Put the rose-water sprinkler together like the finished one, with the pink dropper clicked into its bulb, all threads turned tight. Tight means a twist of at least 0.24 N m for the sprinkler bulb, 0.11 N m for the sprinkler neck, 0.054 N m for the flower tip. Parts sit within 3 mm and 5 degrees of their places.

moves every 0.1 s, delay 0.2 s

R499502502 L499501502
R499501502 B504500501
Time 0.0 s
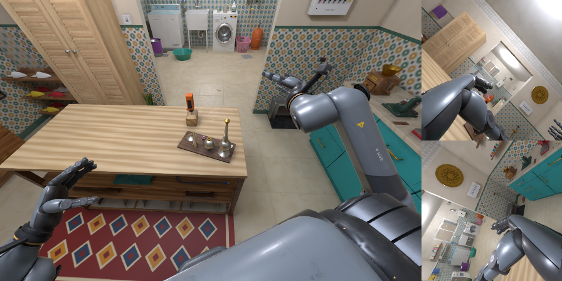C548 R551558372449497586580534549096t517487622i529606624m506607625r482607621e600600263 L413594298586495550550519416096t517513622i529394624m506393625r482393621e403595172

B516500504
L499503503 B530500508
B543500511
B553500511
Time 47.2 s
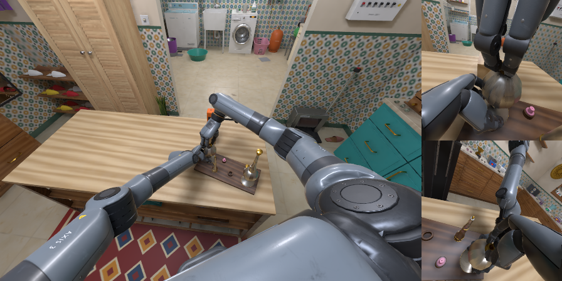C549 R497649374501600500414501450010t515533622i525560624m506560623r487540561e567590317 L495677373569573500506494400025t520482624i526425625m506456570r487459562e438595278

R500504503500550500500t505525490i499487495r500501498
R500504503500549500500t505523491i499488496m500489496r500501498
R499504503499549500500t505521492m500490496e512520472
R499504503500549500500t505519493i499489496m500491496r500501499e498528472 L499515498
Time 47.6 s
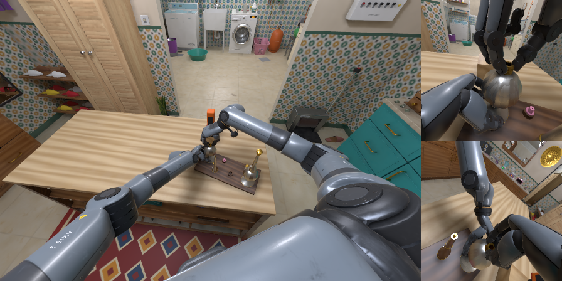C549 R497649374501600500402501522010t515534622i525560624m506560623r487541558e581595305 L495677373569573500506494400025t520482624i526425625m506456570r487459562e439595278

R499505503500549500500t504518494i499490497m500492497e487532473
R499505503500549499500t504516495i499491497m500493497r500501499
R499505503500550499500t504515495
R499505504499549499500t504514495i499492497m500494497
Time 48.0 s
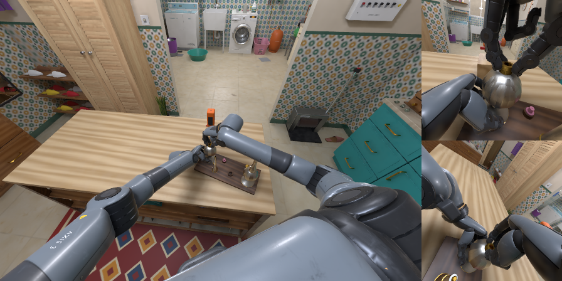C549 R496649373500600500451500587010t516533623i525560624m506560624r487542557e576608294 L495677373569573500506494400025t520482624i526425625m506456570r487459562e439595278

R499505504499549499500t503514496m500494498
R499506504499550498500
R499505503499539498500t503517494i499491497e462505504
R499505503499519498500t504518494m500494497
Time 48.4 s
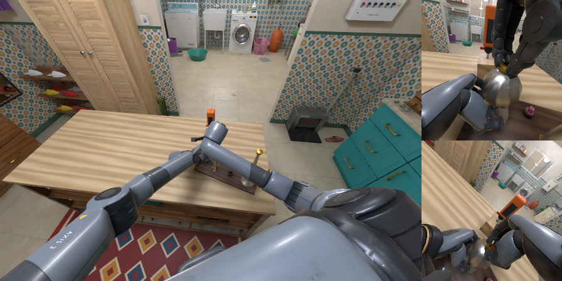C549 R496649374499600500514500599011t516533623i525560624m506559623r486542556e557617291 L495677373569573500506494400025t520482624i526425625m506456570r487459562e439595278

R500505503t504517494i499492497
hold
hold
R500505503500496500500t502508498i500496499m500497499
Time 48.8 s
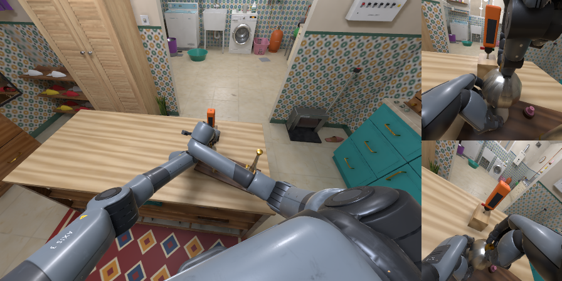C549 R496649374500600501539500592010t516533623i525560624m506559623r486542556e553617292 L495677373569573500506494400025t520482624i526425625m506456570r487459562e439595278

R500505503500489500500t499500500i500499500m500499500
R501505503499473500500t500499500i500501500m500501500
R501505503499457500500t500498500i500501500m500502500
R501504503500449500500t500498500i500502500m500503500e547484504
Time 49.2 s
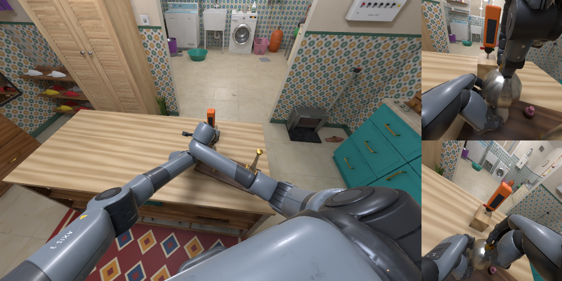C549 R496649374500600501527499596012t516532623i525561624m506560623r486542556e559616291 L495677373569573500506494400025t520482624i526425625m506456570r487459562e439595278

R500503503500449501500e544477510
R501503503500449501500
R501502503500448501500
R501502503499448501500
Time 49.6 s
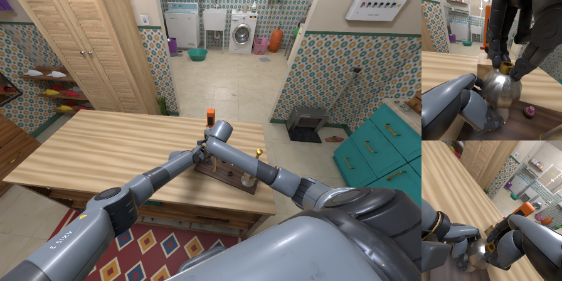C549 R496650374501600500454500589017t516530623i525563624m506562623r486542556e577607295 L495677373569573500506494400025t520482624i526425625m506456570r487459562e439595278

R501503504499449501500
R501503504499448501500e493474530
R500502504499449501500e479484528
R499502503499449501500
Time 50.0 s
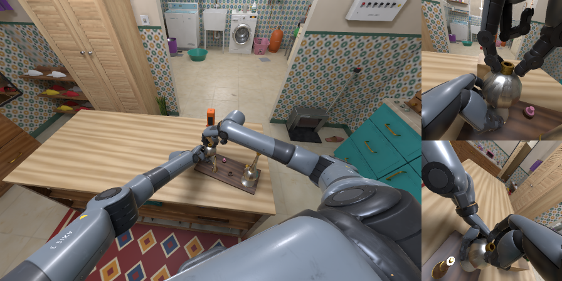C549 R497650374501600501405501530017t516529623i525564624m506563623r486542556e580593307 L495677373569573500506494400025t520482624i526425625m506456570r487459562e439595278

R499502504499449501500
R500502504499448501500m500501500r500499503
R499503504499448500500i500501500m500501501r500499505
R499503504500448499500t500499500m500502501r500498506
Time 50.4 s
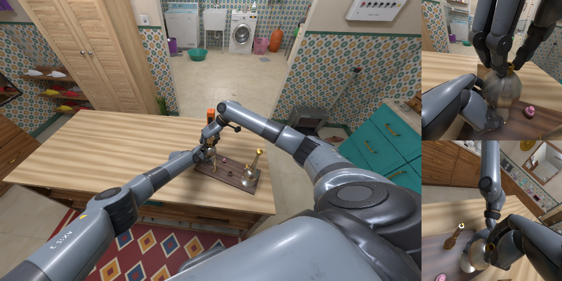C549 R497650374499600501416500446017t516529623i525563624m506563623r487542557e564588319 L495677373569573500506494400025t520482624i526425625m506456570r487459562e439595278

R499503503500452499500r500499505
R500502503499470499500
Rr500500502
hold
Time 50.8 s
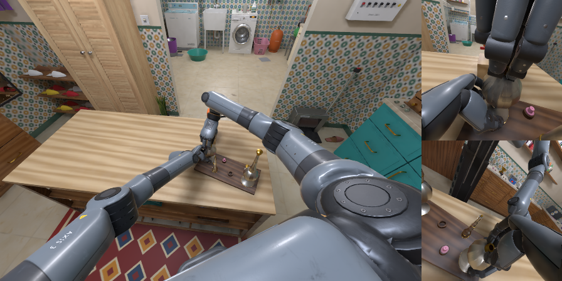C549 R497650374499600501463500407020t516528623i525564624m506565624r487540563e544582325 L496677373569572500506494400025t520482624i526425625m506456570r487459562e439595278

hold
hold
Rt501500500i500501500r500500501
Rt501504500i500496500m500495500r500500503
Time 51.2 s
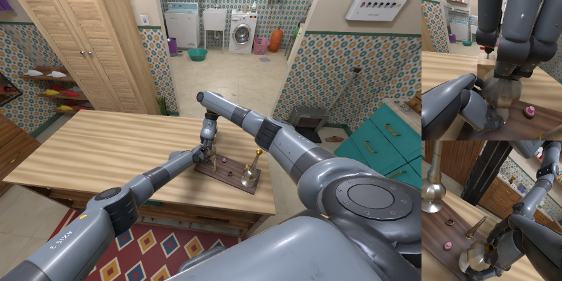C549 R497649374500600500466500406020t516528623i525564624m506565624r487540564e543582326 L495677373569573500506494400025t520482624i526425625m506456570r487459562e439595278

R500504504500501500500
R500504504500503500500
R500503503499504500500t501505499m500499499
R500503503499507500500t502515495i500494498m500495497r500500497
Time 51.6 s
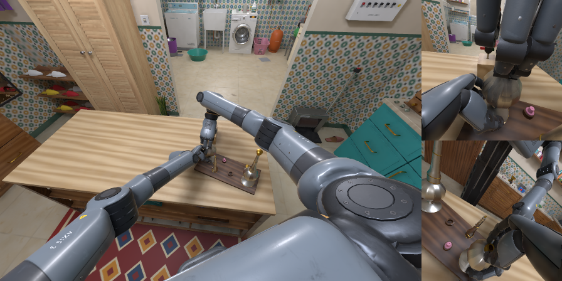C549 R497649374500600500465500406015t517530623i525562625m506561624r487540567e543582326 L495677373569573500506494400025t520482624i526425625m506456570r487459562e439595278

R500504503500513500500t503524491i499489496m500490495
R500504503500525500500t502522492i499490496m500492496r500500497
R500503502499538500500t503519494r500500497e545511488
R500503502499546501500t503521493i499489497m500492497r500500497
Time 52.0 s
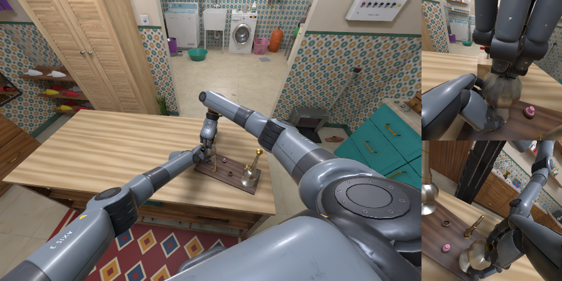C549 R497649374501600501444501417010t516533623i525561624m506559623r487540564e551585324 L495677373569573500506494400025t520482624i526425625m506456570r487459562e439595278

R500503503499549501500t504518494i499491497m500493498r500500497
R500503503499550500500t504519493m500493497r500500497
R500504503500549500500i499490496m500492496
R500504503500549500500t504518494m500492497r500501497
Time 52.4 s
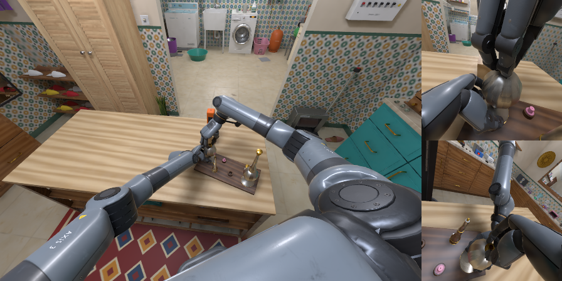C549 R497649374501600500406501466011t515533623i525561624m506559624r487541561e571590315 L495677373569573500506494400025t520482624i526425625m506456570r487459562e438595278

R500504503500548500500t504517494i499491497m500493497
R500504503500547500500r500501498
R499504503500548500500t504516494r500501499
R499504503500549500500t503516495i499491497m500494497r500501499e489533474
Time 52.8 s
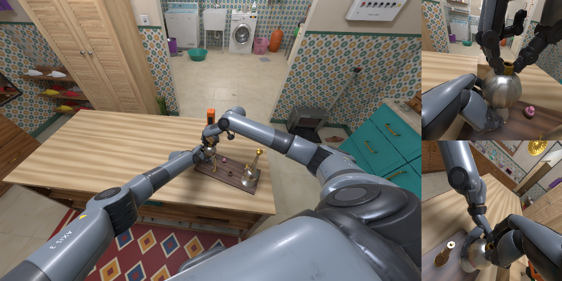C549 R497649374501600500408501538011t516533623i525561624m506559624r487541558e583595304 L495677373569573500506494400025t520482624i526425625m506456570r487459562e439595278

R499504503500549500500r500501499
R499504503500549499500
R499505504500550498500
R499505504500550498500
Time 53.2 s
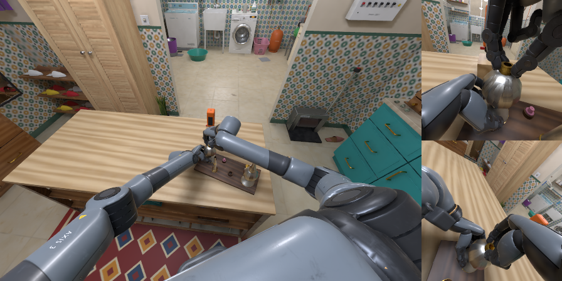C549 R496649373499600499457500590011t516533623i525561624m506559623r486543557e574609294 L495677373569573500506494400025t520482624i526425625m506456570r487459562e438595278

R499505504499549498500
R499505504499540498500
R499504503500520498500
R499504503500506499500
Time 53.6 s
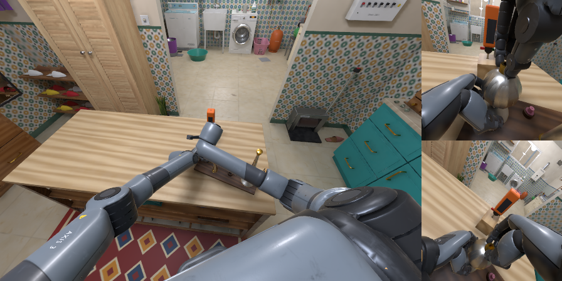C549 R496649374499600500529500596011t516533623i525561624m506559623r486543556e556616293 L495677373569573500506494400025t520482624i526425625m506456570r487459562e439595278

Rt505516495
hold
R500504503499498499500t503509498i500495499m500496499e504497503
R500504503499494499500t500501500i500499500m500499500
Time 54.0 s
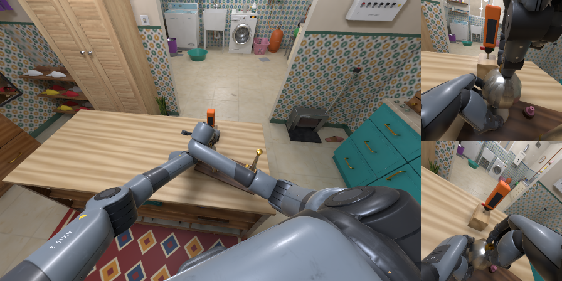C549 R496649374499600501540499592011t516533623i525561624m506559623r486543556e554616293 L495677373569573500506494400025t520482624i526425625m506456570r487459562e438595278

R500505504500484500500t499499500i500501500m500501500
R500505503500466501500t499499500i500501500m500502500
R501504503499453501500t499498500i500503500m500503500
R501503503500450501500e545479506
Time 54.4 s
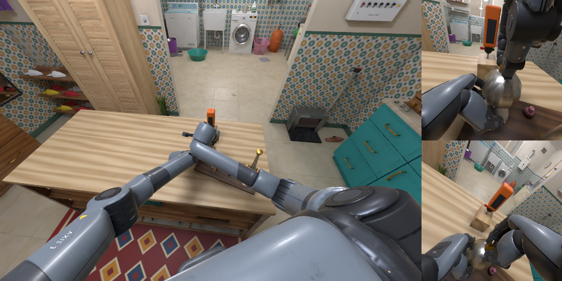C549 R496650374500600501521499598014t516531623i525562624m506560623r486543556e563614292 L495677373569573500506494400025t520482624i526425625m506456570r487459562e439595278

R500503503500449501500t500499499
R501503503500449501500m500501500r500500501
R501503503500449501500m500501500r500499502
R501502503499451501500m500501500
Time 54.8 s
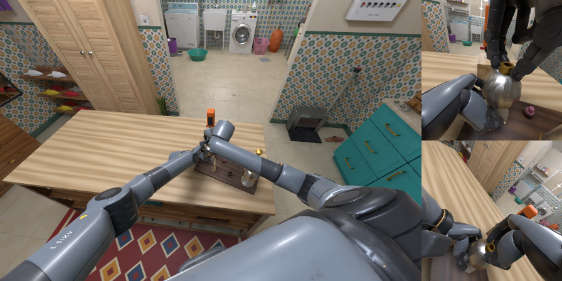C549 R496650373501600500447500585018t515529623i525564624m506562623r486543556e580603297 L495677373569573500506494400025t520482624i526425625m506456570r487459562e439595278

R502502504499451500500
R501503505499452500500t501500501m500501501r500499503e487479527
R500502505499451501500t501499501m500501501r500499505e475489526
R499502504499449501500i500501500m500501501r500499506
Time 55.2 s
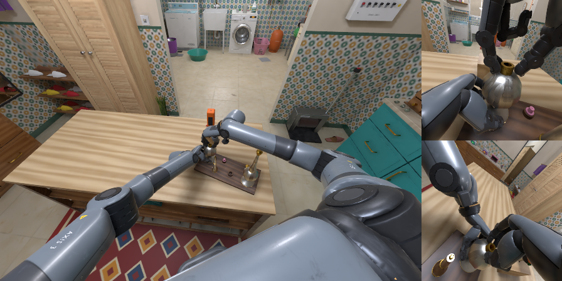C549 R497650373501600501403501525018t516529623i525564625m506563623r487542558e581591309 L495677373569573500506494400025t520482624i526425625m506456570r487459562e439595278

R500502503499449501500m500501500r500499505
R500503503498449500500m500501500
R499503503499448499500r500500502
R499503503499447499500
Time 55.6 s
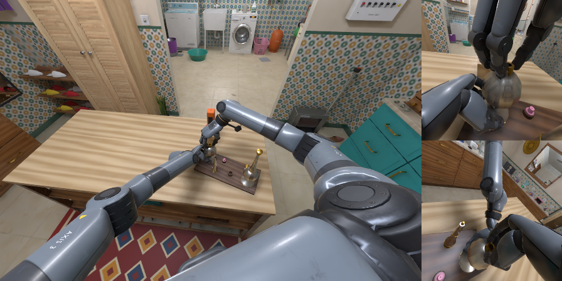C549 R497650374499600502412500452020t516528624i525565625m506565624r487540565e564587320 L495677373569573500506494400025t520482624i526425625m506456570r487459562e439595278

R499502503499454499500r500500501
R499502503499474499500
hold
hold
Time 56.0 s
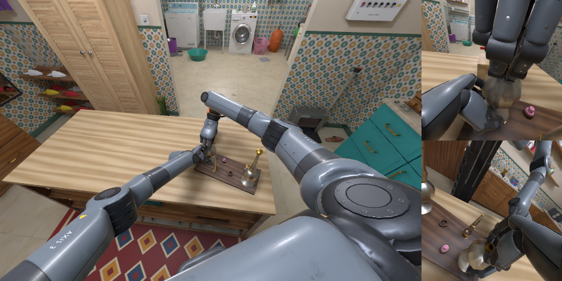C549 R497649374498600501464500407021t516528624i525565625m506565624r487540566e544581326 L496677373569572500506494400025t520482624i526425625m506456570r487459562e439595278

R502503503
Rt500504500i500497500m500497500
R500503503500501499500t500505500i500495500m500495500
R500504503500503499500t500505500
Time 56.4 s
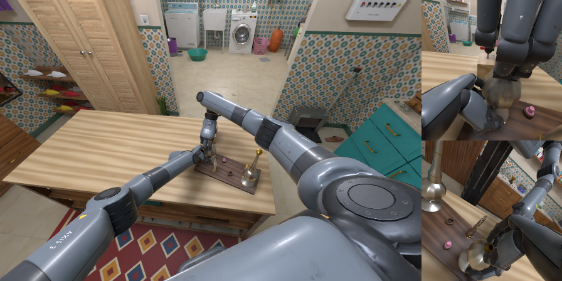C549 R497649374499600500467500406021t516528624i525565625m506565624r487540567e543581326 L495677373569573500506494400025t520482624i526425625m506456570r487459562e438595278

R501504503499504500500t501505498i500499499m500499499
R501503503499505500500t502515495i500494498m500496498r500500498
R500503503499511500500t503522492i499491497m500492496r500500497
R500503503499521500500t503522492i499490497
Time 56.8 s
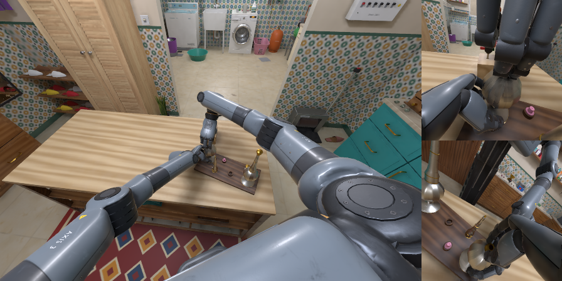C549 R497649374500600500462500407014t516531623i525562624m506561624r487540566e545582326 L495677373569573500506494400025t520482624i526425625m506456570r487459562e439595278

R500503502500535500500t504524491i499489496m500491496r500500497e543508491
R500503502500545500500t505523491r500500497
R500503502499549501500t505521493
R500503502499549501500t505522492r500500497
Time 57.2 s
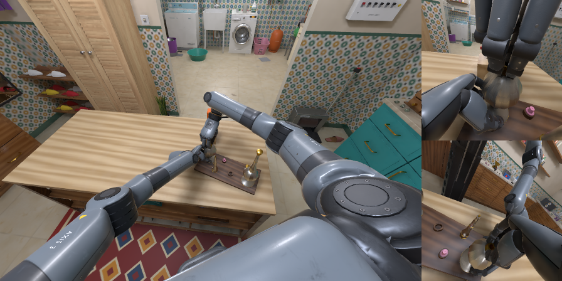C549 R497650374501600501428501430010t515534623i525561624m506560623r487540563e561586321 L495677373569573500506494400025t520483624i526425625m506456570r487459562e439595278

R500503503500549500500t504521493
R500503503500549500500t504519493i499490497m500492497r500501497
R500504503500548500500
R500504503500547500500t504517494i499491497m500493497r500501498
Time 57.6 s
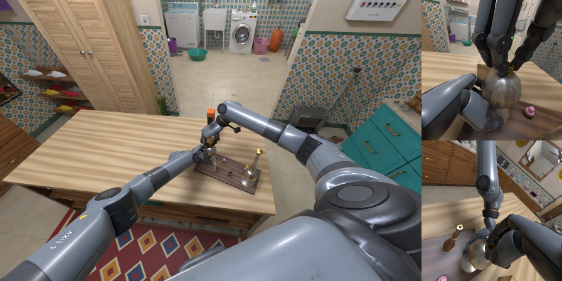C549 R497650374501600500400501498010t516534623i525561624m506560623r487540559e579590310 L495677373569573500506494400025t520482624i526425625m506456570r487459562e439595278

R499504503500547500500t504516495r500501499
R499504503500547500500t503515495i499491497r500501499
R499504504500548500500i499492497m500494497r500501499
R499504504500549500500t503515495r500501499
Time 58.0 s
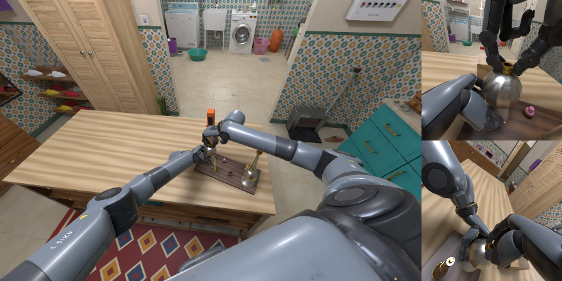C549 R496650373501600500423501564011t516534623i525561624m506560624r487542557e583598301 L495677373569573500506494400025t520482624i526425625m506456570r487459562e439595278

R500504504500550499500m500494498
R500505505500550498500
R499505505499550498500t504516494i499491497m500493497
R500504504499547498500
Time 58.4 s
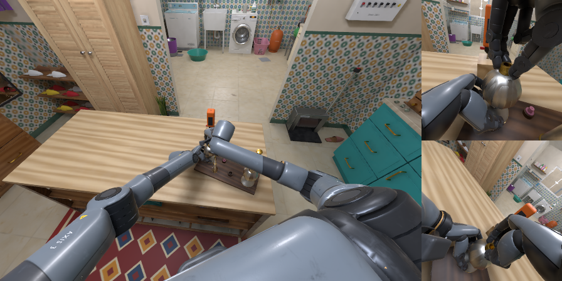C549 R496650373499600500486500599011t516534623i525561624m506560624r486543556e569611294 L495677373569573500506494400025t520482624i526425625m506456570r487459562e439595278

R500504504500529498500
R500504503500510499500t503518494
Rt503519493i499491497m500493497
Rt504520493
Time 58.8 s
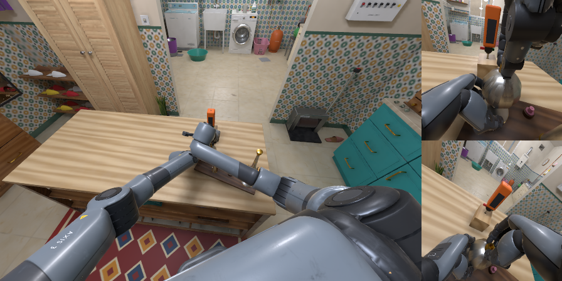C549 R496650374500600501539499592011t516533623i525561624m506560623r486543556e557615294 L496677373569572500506494400025t520482624i526425625m506456570r487459562e440595278

hold
hold
R501504504
hold
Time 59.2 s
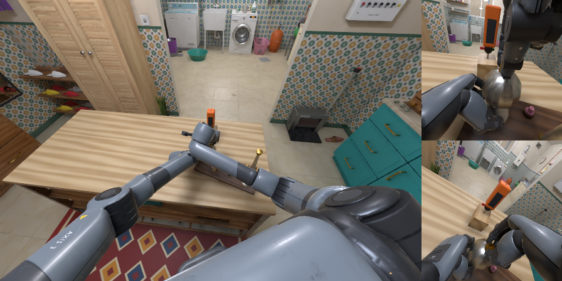C549 R496650374500600501539499592010t516533623i525561624m506560623r486543556e557615294 L495677373569573500506494400025t520482624i526425625m506456570r487459562e439595278

Rt504519494
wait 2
R501504503499497500500t502509497i500495499m500496499
R501504503499490500500t500500499i500499500m500499500
R501504503500473500500t500499500i500501500m500501500
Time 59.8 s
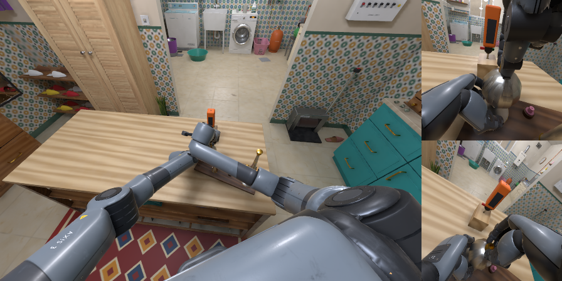C549 R496650374500600501537500593011t517533623i525561624m506560623r486543556e557615294 L495677373569573500506494400025t520482624i526425625m506456570r487459562e439595278

R501504503500457500500t499499500i500502500m500502500e543486501
R501504503500450501500t499499500i500502500m500503500e547479505
R501503503500449501500e542474509
R500502502500449501500
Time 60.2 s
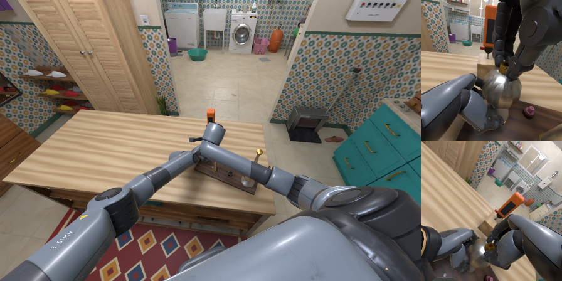C549 R496650374501600501481500598016t516530623i525563624m506561624r486543556e572609295 L495677373569573500506494400025t520482624i526425625m506456570r487459562e439595278

R500502502499448501500m500501500
R501502503499450501500
R501503504499453501500
R501503504499454501500i500500499
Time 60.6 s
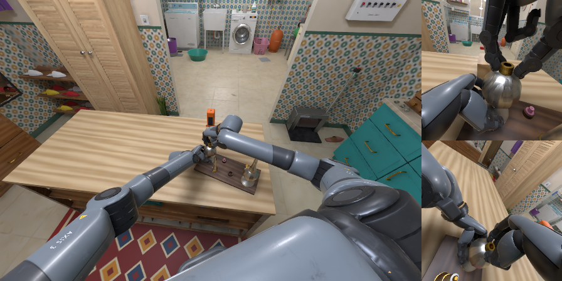C549 R497650373501600501418501557017t516530623i525564624m506563624r486543556e584594303 L495677373569573500506494400025t520482624i526425625m506456570r487459562e439595278

R500502503499453501500
R499502503499452501500i500499499
R499502503499449501500
R499502503499448501500
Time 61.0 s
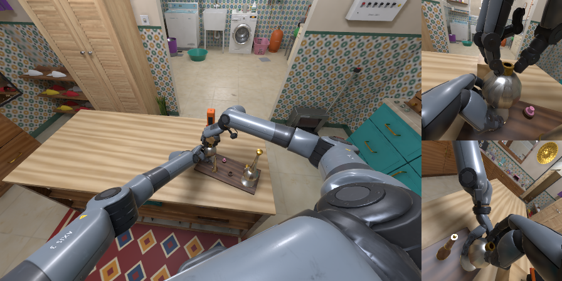C549 R497650374501600501400501490017t516531623i525565624m506564624r486543556e577587314 L495677373569573500506494400025t520482624i526425625m506456570r487459562e439595278

R499503503499448500500
R499503503499449499500
R499503503499449499500i500499501
R499502503499462499500
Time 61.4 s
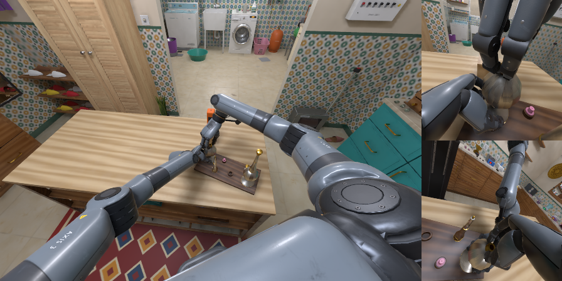C549 R497650374499600501436500423017t516530623i525564623m506563624r486543556e556583324 L495677373569573500506494400025t520482624i526425625m506456570r487459562e439595278

R499502503500483499500i500499500
R500503503500495499500t501500500
hold
hold
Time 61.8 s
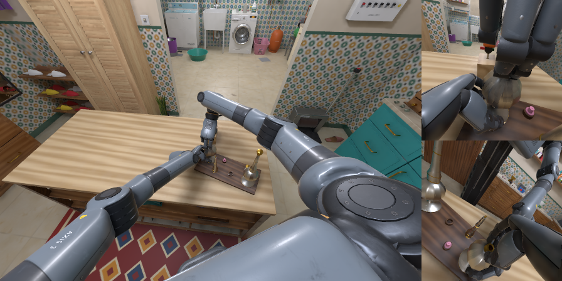C549 R497649374499600500467500406017t516530623i525563624m506563624r486543556e544580326 L495677373569573500506494400025t520482624i526425625m506456570r487459562e439595278

Rt500501499
hold
Rt500501500
hold
